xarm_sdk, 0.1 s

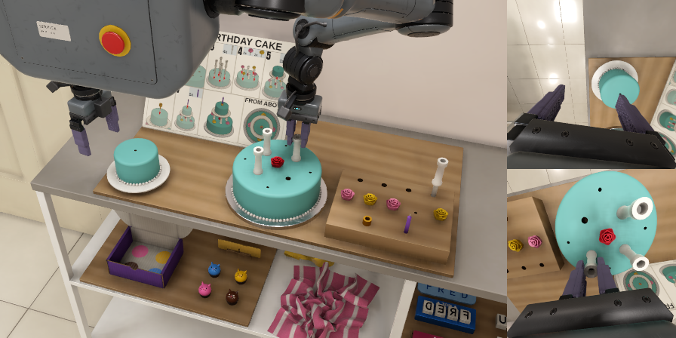R 383 -232 166, 0 0 -100, 2 100 0, 23. L 228 215 185, -1 -4 -100, 98 -22 0, 94. Base. Camera -750 -444 1054, 73 21 -65, 28 -96 1
right.set_servo_cartesian([382.6, -232.1, 166.1, -180.0, 0.0, 178.9])
right.set_gripper_position(211)
left.set_servo_cartesian([228.4, 214.6, 185.1, 179.9, 2.6, 77.5])
left.set_gripper_position(850)
base.move(0.0, 0.0, 0.0)

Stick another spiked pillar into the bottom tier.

right.set_servo_cartesian([382.7, -232.1, 165.9, -179.9, 0.0, 178.8])
right.set_gripper_position(346)
left.set_servo_cartesian([228.5, 214.5, 185.2, 179.9, 2.6, 77.5])
base.move(0.1, 0.0, 0.0)
